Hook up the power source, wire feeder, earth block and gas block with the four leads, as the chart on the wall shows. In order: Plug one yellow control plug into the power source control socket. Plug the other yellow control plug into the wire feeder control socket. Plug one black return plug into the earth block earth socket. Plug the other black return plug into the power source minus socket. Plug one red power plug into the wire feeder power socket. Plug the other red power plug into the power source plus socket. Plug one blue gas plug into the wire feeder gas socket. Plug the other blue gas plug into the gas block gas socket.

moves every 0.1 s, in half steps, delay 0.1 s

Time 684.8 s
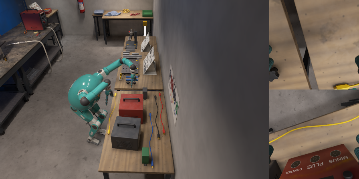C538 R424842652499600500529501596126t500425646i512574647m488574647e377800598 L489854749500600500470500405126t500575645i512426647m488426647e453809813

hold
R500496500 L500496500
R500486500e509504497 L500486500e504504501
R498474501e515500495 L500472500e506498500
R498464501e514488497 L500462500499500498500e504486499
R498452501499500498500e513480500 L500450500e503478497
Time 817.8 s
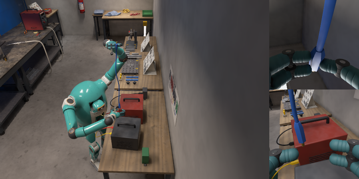C538 R461803571530531590595500469043t500470630i512529631m488529631e374806505 L463651581542471414591509542010t500516630i512488630m488489631e468724673

hold
hold
Lt500479485i500520485m500514492
hold
hold
hold
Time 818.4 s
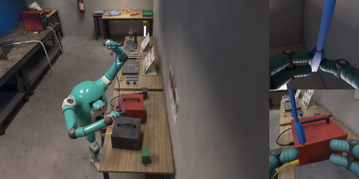C538 R461803571530531590595500469043t500470630i512529631m488529631e374806505 L463651581542471414591509542010t500516630i512488630m488489631e468724673

hold
hold
R497502514501500499500t500501500
R492504530500500497500t500504499i500497499m500497499
R488508539499500496500t500503500i500497500m500497500
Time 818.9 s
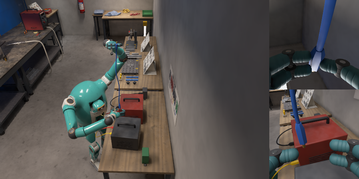C538 R461803572530531590595499469043t500470630i512529631m488529631e374806505 L463651581542471414591509542010t500516630i512488630m488489631e468724673

R488508545497500494500t500505498i500496499m500496499
R492510549497500494500t500499500i500500501m500500501
R498512549t500503499i500497499m500497499
R502510540t500499501i500500501m500500501e510496504
R506508530
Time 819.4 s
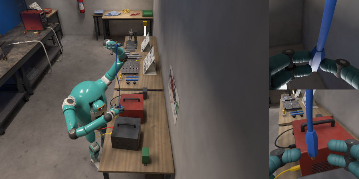C538 R459806584531531590595495469036t500473629i512526630m488526630e375808506 L463651581542471414591509542010t500516630i512488630m488489631e468724673

R504504516m500501500
Rt500499500i500501500
hold
Rt500504500i500495500m500496500
Rt500505500m500495500
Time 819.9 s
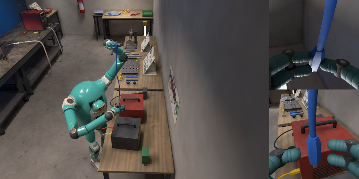C538 R460807588531531590595495469036t500473629i512526631m488526630e376807506 L463651581542471414591509542011t500516630i512489630m488489631e468724673

Ri500495500
Rt500503500i500495500m500495500
Ri500495500m500495500
Rt500502500i500495500m500495500
Rt500503500i500495500m500495500
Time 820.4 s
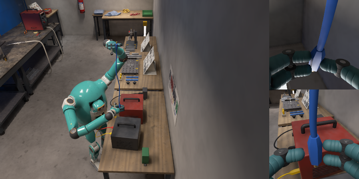C538 R460807588531531590595495469024t500478630i512519631m488519630e376807506 L463651581542471414591509542011t500517631i512489630m488489631e468724673

Rt500504500i500495500m500495500
Rt500504500i500495500m500495500
Rt500504500i500494500m500495500
Rt500499499i500500499m500495500
Rt500504497i500496497m500497498
